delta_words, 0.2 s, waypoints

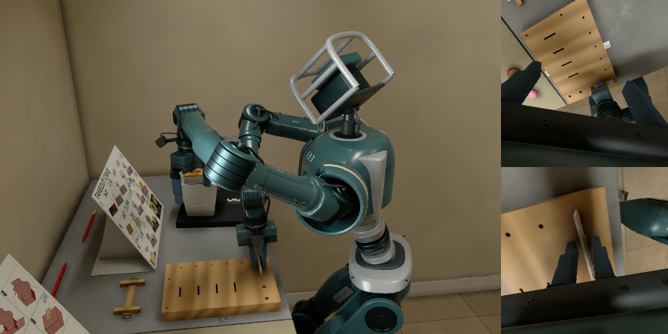R 7 784 1171, 6 100 0, 99 -6 11, 20. L -166 548 1162, 0 100 0, 54 -1 84, 110. Base. Camera 836, -1 38 92, 100 2 0

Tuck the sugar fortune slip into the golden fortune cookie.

R close 13 L up 1 tipaway 0 B500500500
